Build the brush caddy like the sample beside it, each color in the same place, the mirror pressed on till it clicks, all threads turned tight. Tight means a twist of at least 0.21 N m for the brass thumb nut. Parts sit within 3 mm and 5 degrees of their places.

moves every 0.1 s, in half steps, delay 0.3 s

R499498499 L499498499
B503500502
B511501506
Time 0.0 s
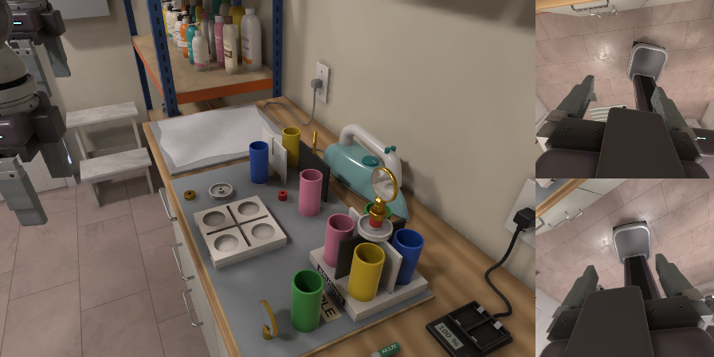C535 R426575347500600500513500401094e393466315 L402560411501600500512500401094e362452384

B522503513
B533505519
B542507524
L510502502 B549508529
B555509532
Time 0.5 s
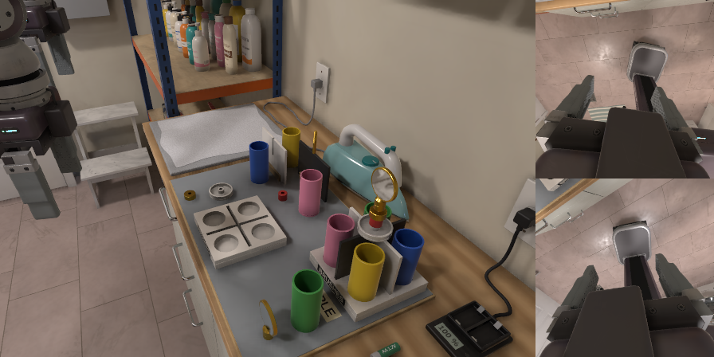C535 R431574350501600500516500401094e398466317 L405559414501600500515500401094e366452386

B560509535
B561510536
B561510536
B559510534
B555509532
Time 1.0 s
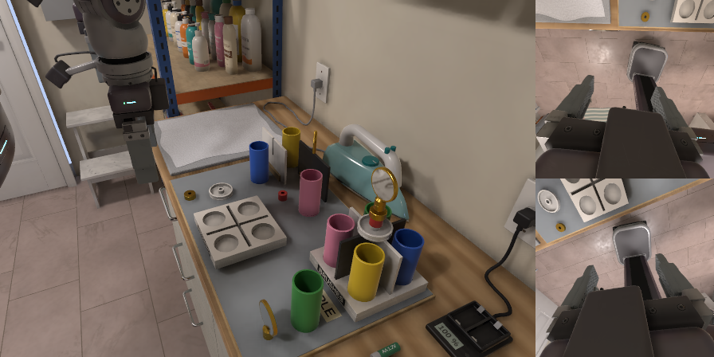C535 R457574371500600500527500404094e426466332 L424560430501600500527500404094e386452397

B549508529
B541506524
B532504518
B522503513
B511502507
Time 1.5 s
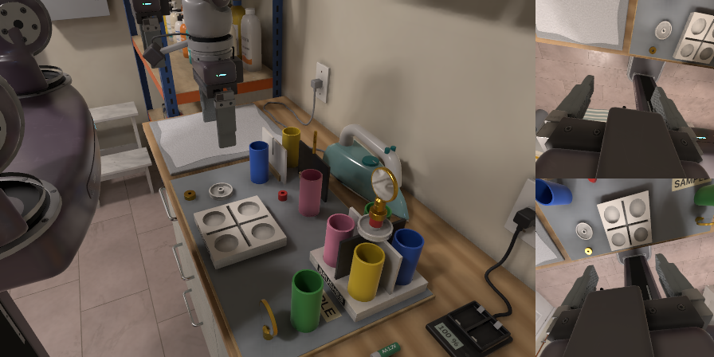C535 R480575395500600500539500408094e454466353 L440560450500600500539500408094e406452413

hold
hold
hold
hold
hold
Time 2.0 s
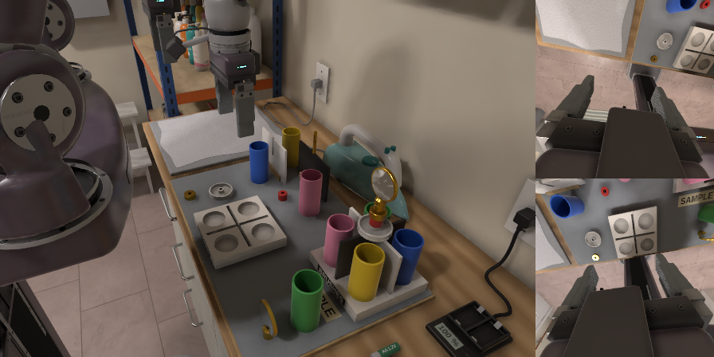C535 R485575402500600500542500409094e463466361 L443560455501600500542500409094e412452418

hold
hold
hold
R499498494 L498500496500502500497
R506504481 L512508496500510500500
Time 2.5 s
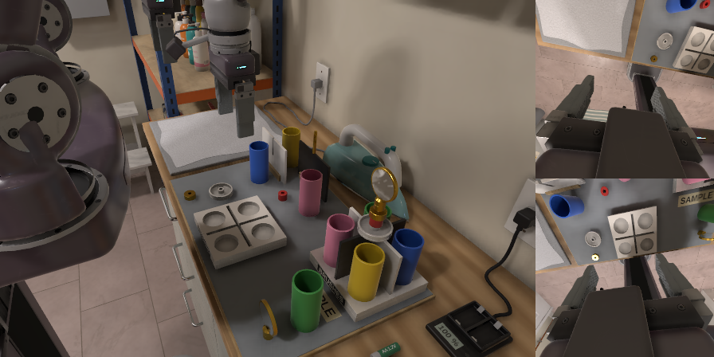C535 R485575402500600500542500409094e463466361 L443560455500600500542500409094e413452418

R515512463500500500496 L527518500500520500494
R530520440 L538528501500528500500
R541528421500500500497 L544532502500534500495
R543532408 L546534501502538499500
R545532403500500500497 L545534500501538497494
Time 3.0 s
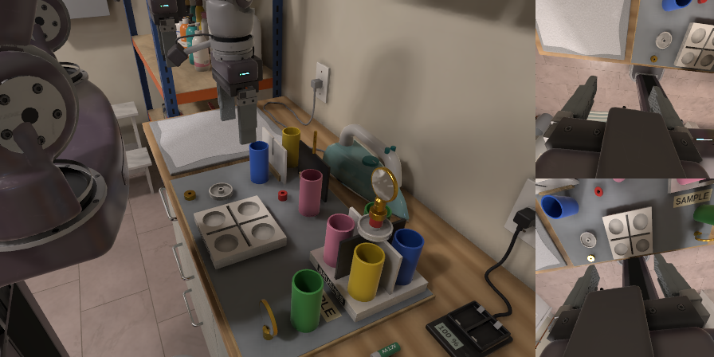C535 R487577396500600500542500409090e465466360 L447563456500600500532500405085e416453421

R544532401 L545534500499536498500
R544534401499500498497 L546534501500536500495
R547534402 L546534501502536499500
R547534402497500499497 L546534501501536497494
R544534401 L544536502501538497500
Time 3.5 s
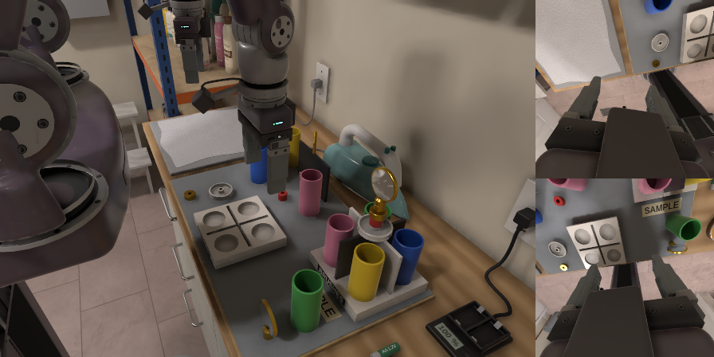C535 R500586371499600501542501409081e475467351 L460573457500600500497500400069e428459429

R543532404499500498500 L545536504501538497495
R541530412 L545534504500536500500
R535526424499500498497 L544534502500536500495
R525518447 L544534502501536497500
R514512466 L545534504501538497494
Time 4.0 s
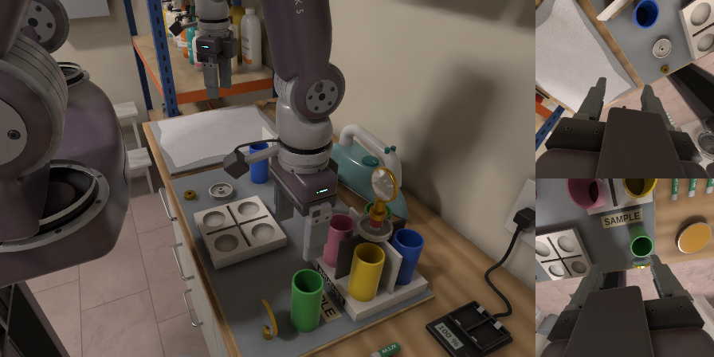C535 R512595346499600501542501409078e489472339 L473583458500600500462500407058e440467435

R505504484 L545534504499538498500
L545534504499536498495
R499498498 L543534505500536500500
L545534504502536499494
L544534502501536497500
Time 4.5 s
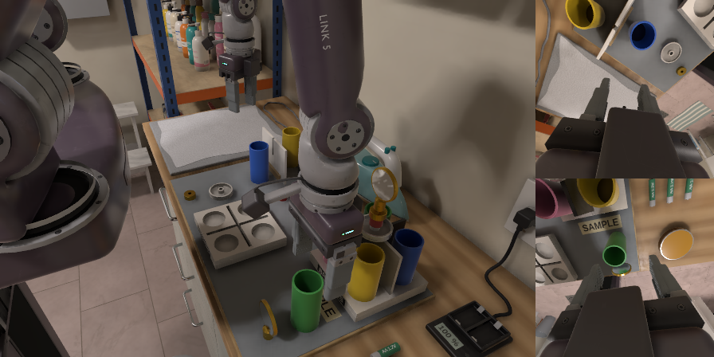C535 R517599335500600501542501409075e495477331 L486593458500600499432499426042e452477438

L541532501499534498500
L531524504499526498500
L520516503501518497500
L509508500
L502500499502502499497
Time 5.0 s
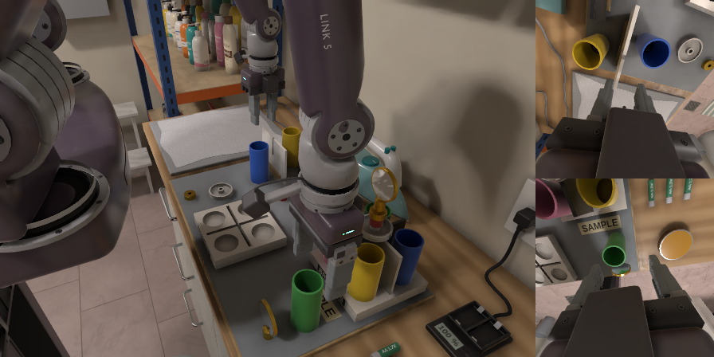C535 R517599335500600501542500409075e495477331 L498603459499600499412499453036e461489440

L497498499500500500497
hold
hold
hold
hold
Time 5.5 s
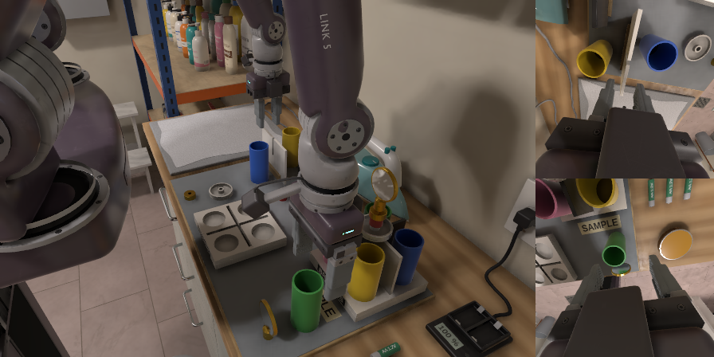C535 R517599335500600501542500409075e495477331 L500605460500600500409500458033e463492440

hold
R496498500 L495496498
hold
R497498499 L497496499
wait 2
L500520500500502500493
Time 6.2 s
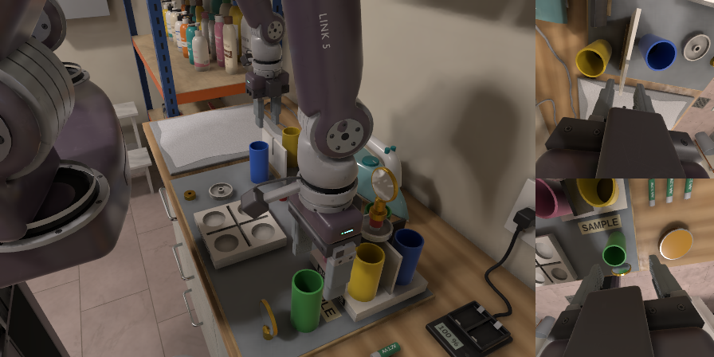C535 R517599335500600500542500409075e495476331 L500604460500600500409500458033e463492440

L502542499
L502550499
L500542500
R497498499 L497526499
L497512499
hold
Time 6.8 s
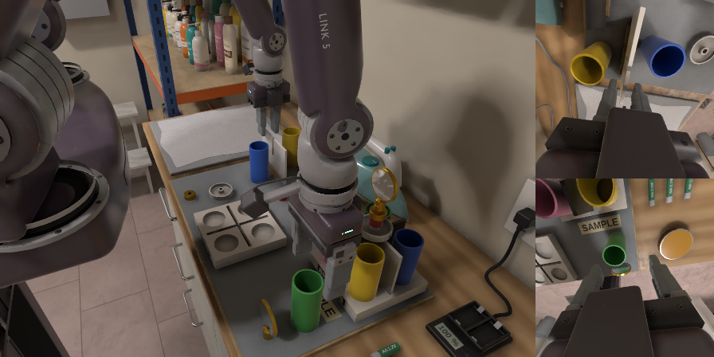C535 R517599335500600501542500409075e495476331 L501612460499600500409499459026e466498441

hold
L498498501500500500474
L498500501
hold
hold
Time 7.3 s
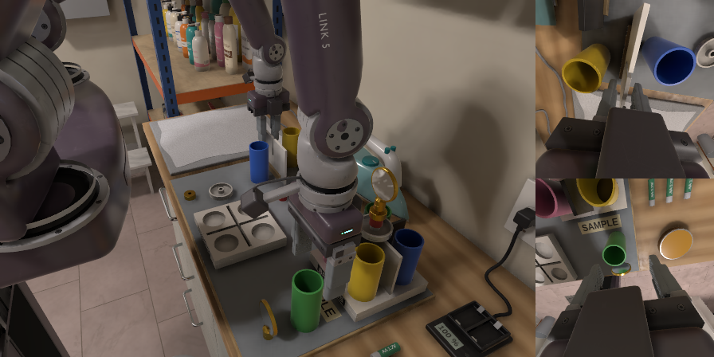C535 R517599335500600501542500409075e495476331 L501616460500600500409500459026e467501442

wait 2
L497486499
L497472499
L499460498
L499452498
L497440499
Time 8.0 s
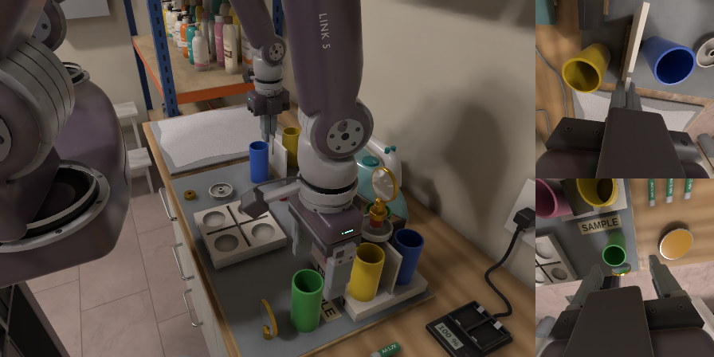C535 R517599335500600500542500409075e495476331 L501615460500600500409500459005e466500442

L497426499
L499412498500500500500
L496406493
L489424474
L483448453
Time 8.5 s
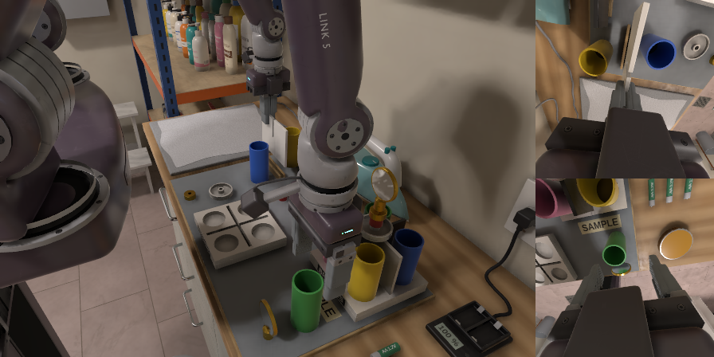C535 R517599335500600500542500409075e495476331 L501601460500600500409500459005e462489439

L477476429
L471496412
L466506403
L464510399
L463510400
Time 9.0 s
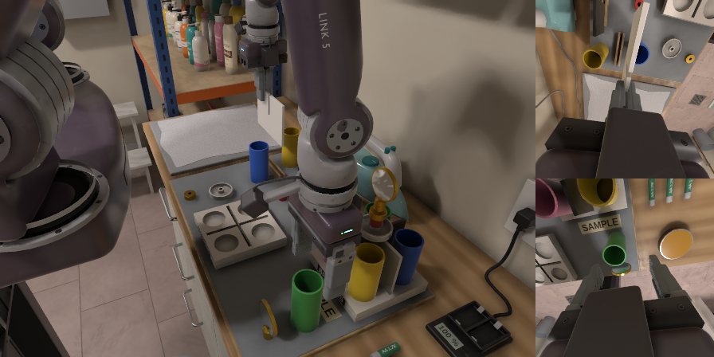C535 R517599335500600500542500409075e495476331 L497584450500600500409500459005e454475430

L463510400
L464510399
L465512401
L467522409
L473536424
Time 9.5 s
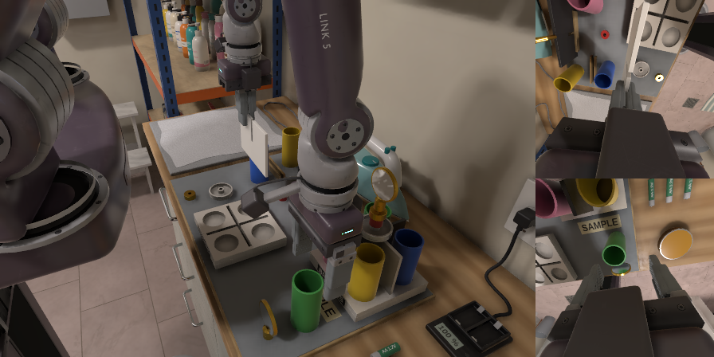C535 R517599335500600500542500409075e495476331 L488587423500600501409500459005e452470416

L480556452
L488568477
L494564492
L496548497
L497524499
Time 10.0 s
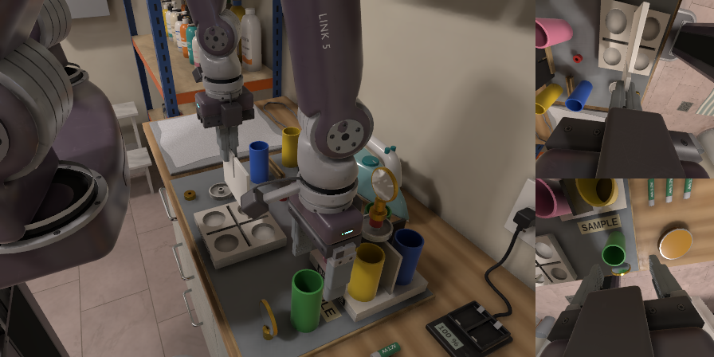C535 R517599335500600501542501409075e495476331 L481596401500600500409500459005e455474403

hold
hold
hold
L499508503494500496500
L503514505490500494500
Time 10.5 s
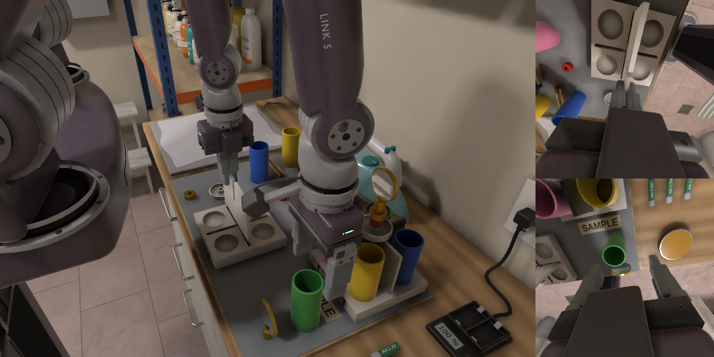C535 R517599335500600501542501409075e495476331 L480606400500600500409500459005e462482402

L503512505e499514512
L499508503e504508503
L495504498e502504499
L492502497e499502498
Re498500501 L493502499501500502500e511502499
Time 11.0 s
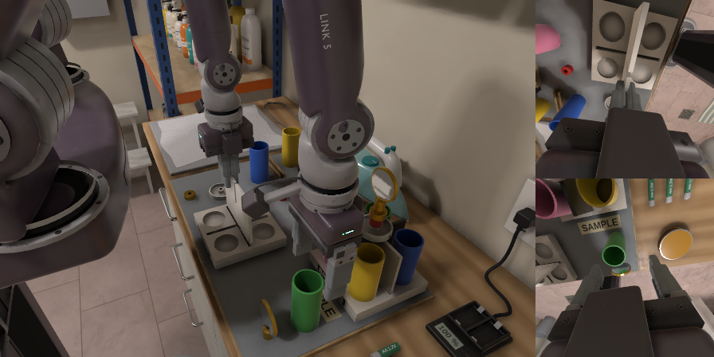C535 R517599335500600501542501409075e495476331 L481609401502600495409500458005e462484404

L496504500502500504500
L498502501504500503500
L500502500505500502500
L500502500
L500502500
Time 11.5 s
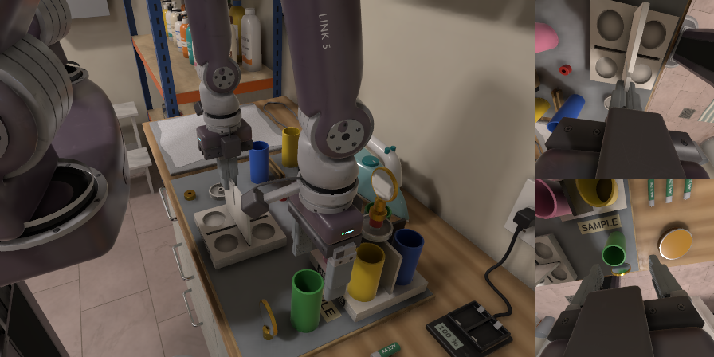C535 R517599335500600501542501409075e495477331 L480610400502600497409500459005e464485403

L498502501
L497502499502500499500
hold
L497500499
hold
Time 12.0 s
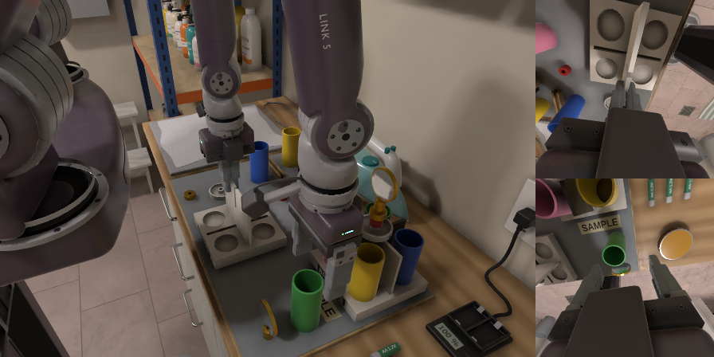C535 R517599335500600501542501409075e495477331 L481611400500600499409500459005e468485402

hold
L498498501500500500500
L498500501
hold
L498502501500500500513
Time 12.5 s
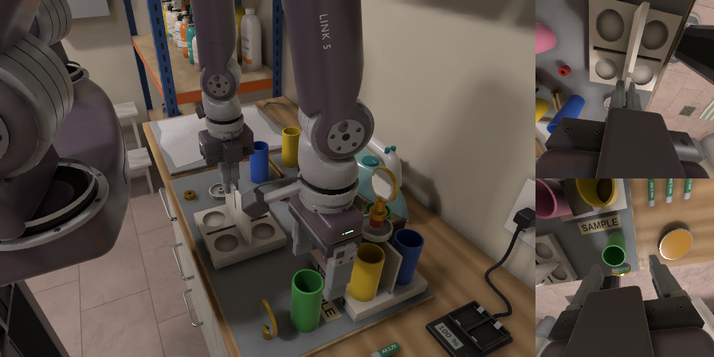C535 R517599335500600501542501409075e495477331 L481612400501600500409500459005e469486402

hold
hold
L497498499
L497496499
L498488501
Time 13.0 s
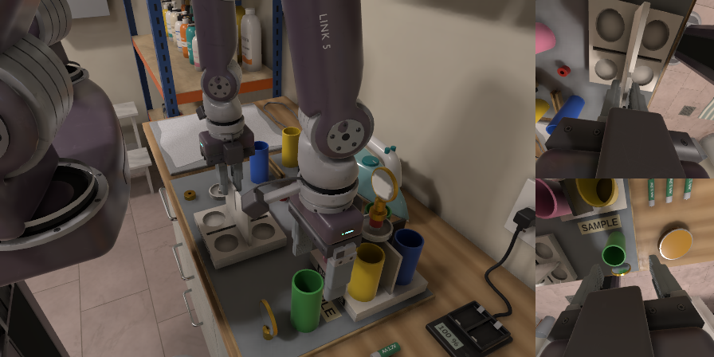C535 R517599335500600501542501409075e495477331 L481612400500600500409500459018e469486402

L498480501
L498474501
L498468501
L504460507
L513454516500500500503
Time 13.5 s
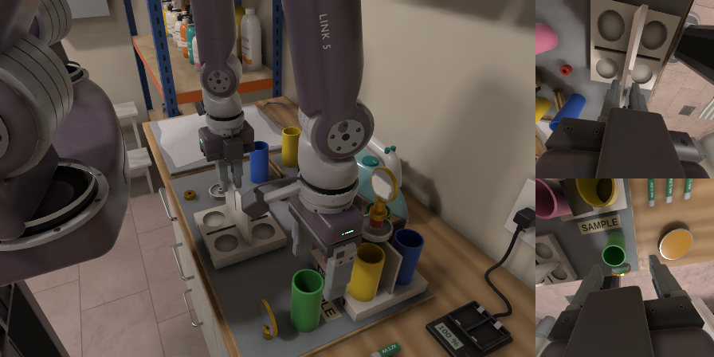C535 R517599335500600501542501409075e495477331 L481609400500600500409500459018e468484402

L530460532
L547472548500500500503
L559476560
L568472567501500502503
L571470569
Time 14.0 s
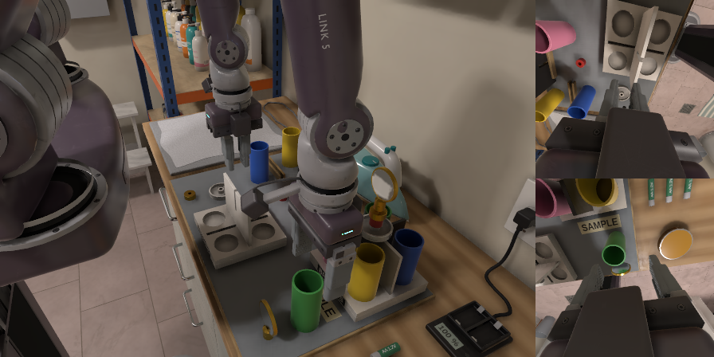C535 R517599335500600501542501409075e495477331 L486599405501600500409500459024e462476405

L568472568502498499500
L568472567
L568472567501500497505
L568476567
L563484562
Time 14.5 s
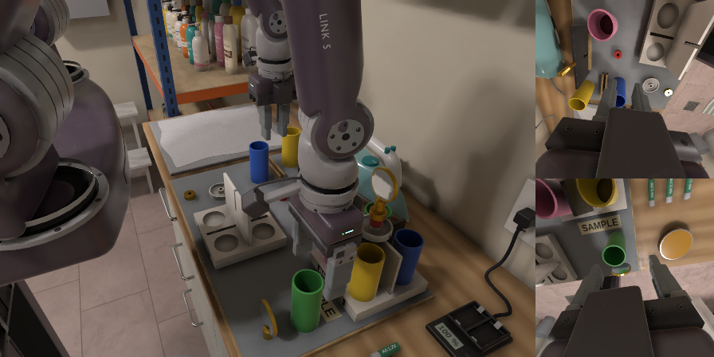C535 R517599335500600501542501409075e495476331 L505591423500600500409499458027e464478416

L550506549
L532532533502498499500
L515556517
L505568504502500499503
L499562498
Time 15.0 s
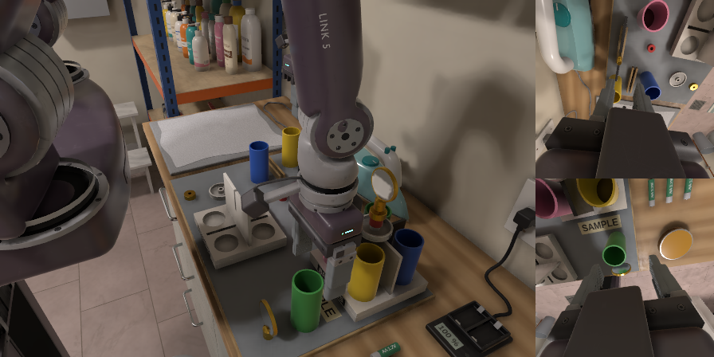C535 R517599335500600501542500409075e495476331 L522589439500600499409500458032e469487425

L496546497
L496524497499500498500
L497506499
hold
hold
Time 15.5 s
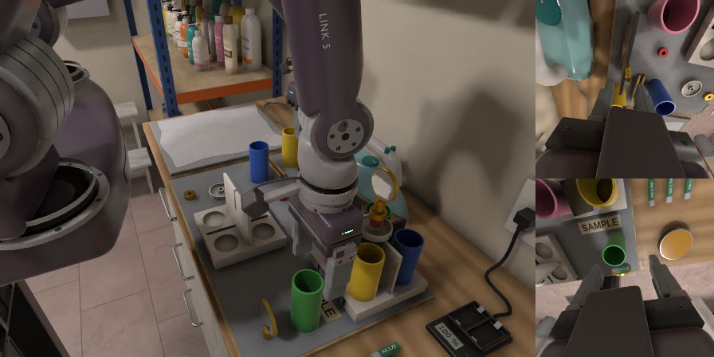C535 R517599335500600501542500409075e495476331 L524604440499600500409499458035e474499427

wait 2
L498522501500500500491
L499542503500502500500
L499546503
L498542501
L498528501
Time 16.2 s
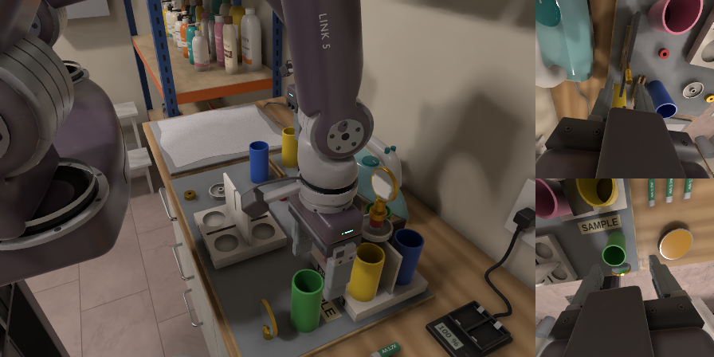C535 R517599335500600501542501409075e495476331 L524606441500600500409500458031e475501428

L498512501
hold
hold
L497498499500500500474
hold
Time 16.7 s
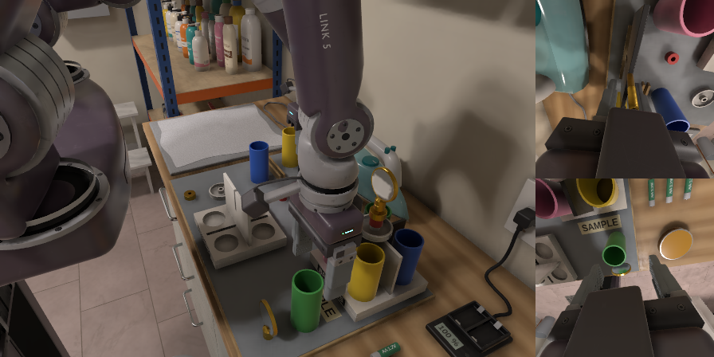C535 R517599335500600501542500409075e495476331 L524616441500600500409500459026e477509428

hold
hold
hold
hold
L497486499
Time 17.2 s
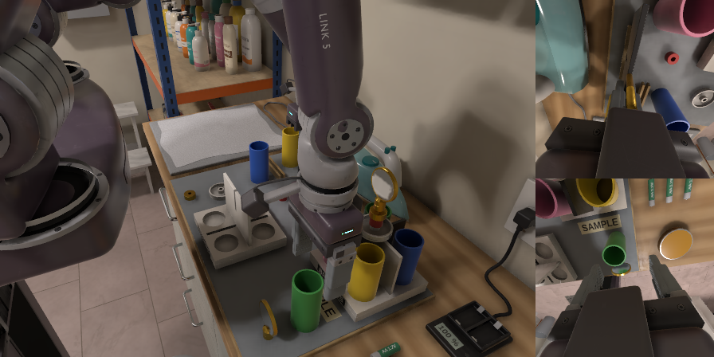C535 R517599335500600501542500409075e495476331 L524616441500600500409500459005e477509428

L497470499
L497458499
L497452499
L497440499500496500500
L496426497500490500500
L486422487500486500500
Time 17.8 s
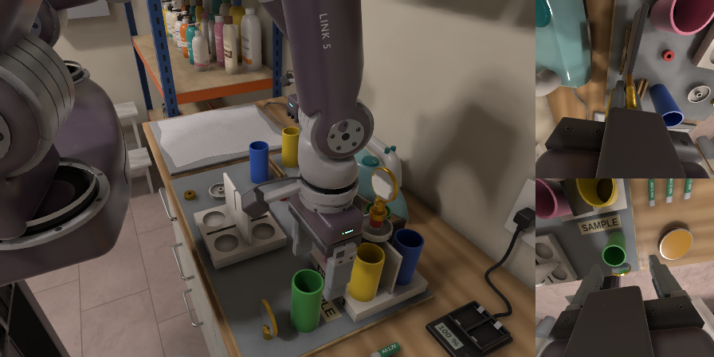C535 R517599335500600501542500409075e495476331 L524610441500600500409500459005e476505428

L477426478500482500500
L473444473500476500500
L471464470500468500500
L468478467498464501500
L465484462498464501500
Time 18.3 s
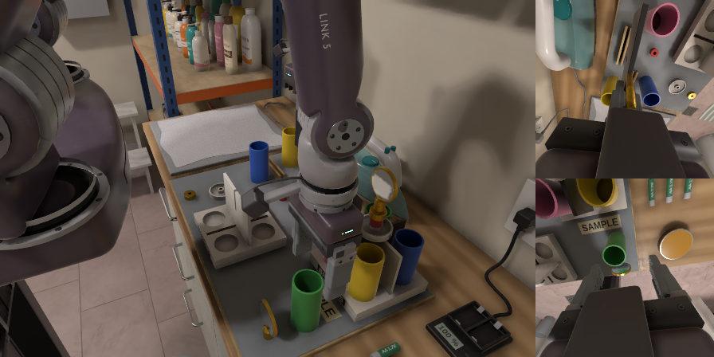C535 R517599335500600500542500409075e495476331 L521591438501600500415501448005e470490425

L461488459500464500500
L459490456500464500500
L457492455499464503500
L457492455498464501500
L457492455500464500500
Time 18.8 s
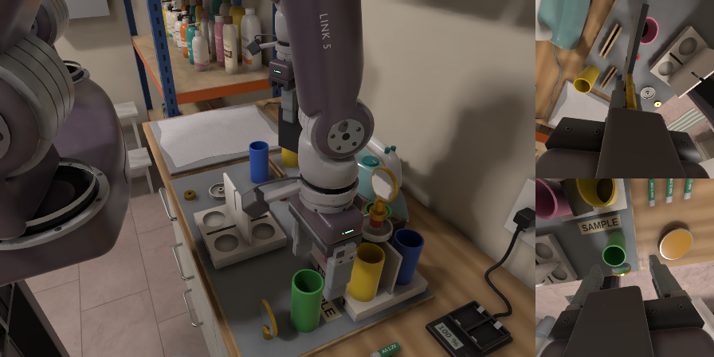C535 R517599335500600500542500409075e495476331 L512586427501600501437501422005e464479419

L456494453500466500500
L457494455498466501500
L457494455498464501500
L457492455500464500500
L457492455500464500500
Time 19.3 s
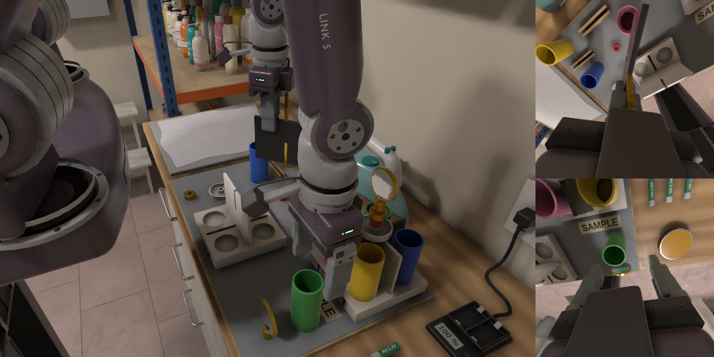C535 R517599335500600501542500409075e495476331 L500585415501600501467501405005e459472412

L457492455498464501500
L459492454498464501500
L459494454498464501500
L457494455500464500500
L457494455500464500500
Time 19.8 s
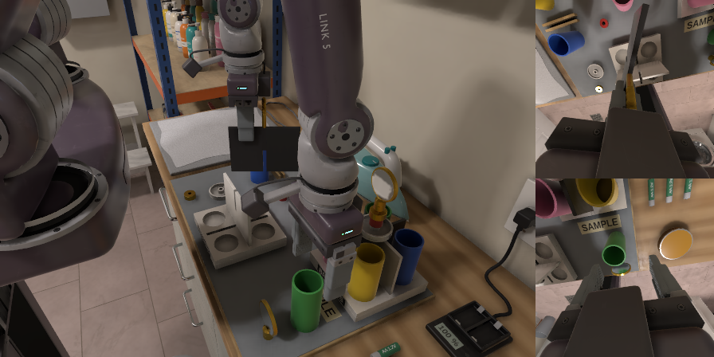C535 R517599335500600501542501409075e495477331 L489583402500600501502501400005e453467405

L459494456500466500500
L468502467498472501500
L477508478497480499500
L488508490
R498498501 L495502498500496500500
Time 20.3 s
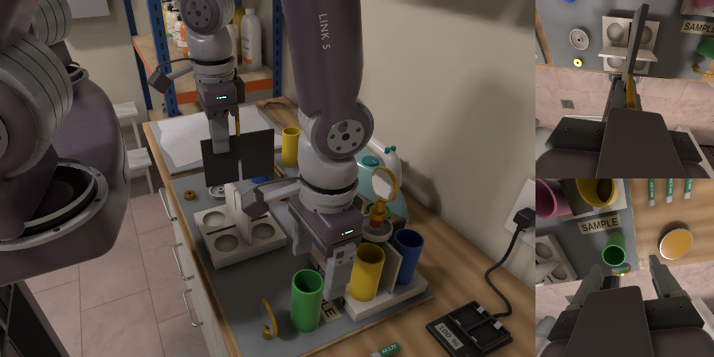C535 R517599335500600501542501409075e495477331 L478582390500600501534501406005e447464397

L498498501
hold
L498498501
L499506503
L500514504499500498500
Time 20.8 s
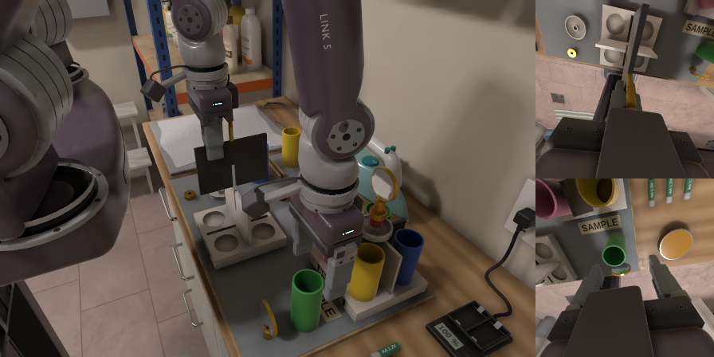C535 R517599335500600501542501409075e495477331 L476584388500600500541500409005e447464395

L500514504
L497516504
L496528500
L496542500
L497546499
